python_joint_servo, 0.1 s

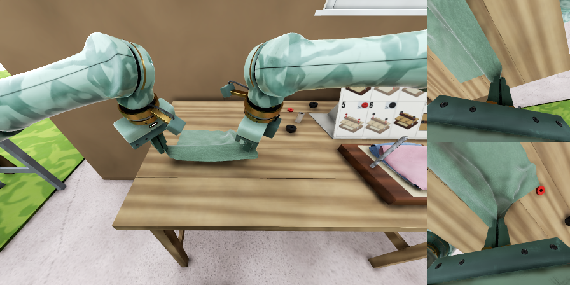R joints 136 32 -102 113 129 -98 51, 527 -110 95, 23 0 -97, 83 -53 19, 2. L joints 115 34 -77 113 132 -125 -14, 532 121 95, 22 0 -98, -67 72 -15, 2. Torso joints 141. Base. Head -3 41. Camera 248 -4 357, 75 -4 -66, -5 -100 0
right.servo_j([2.380, 0.562, -1.780, 1.973, 2.251, -1.709, 0.886])
right.gripper.move(0.002)
left.servo_j([2.003, 0.592, -1.341, 1.966, 2.301, -2.188, -0.249])
left.gripper.move(0.002)
torso.move(0.141)
base.move(0.000, 0.000, 0.000)
head.move(-0.050, 0.721)

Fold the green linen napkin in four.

right.servo_j([2.386, 0.573, -1.793, 2.046, 2.254, -1.696, 0.935])
left.servo_j([1.999, 0.611, -1.356, 2.043, 2.311, -2.170, -0.199])
left.gripper.move(0.003)
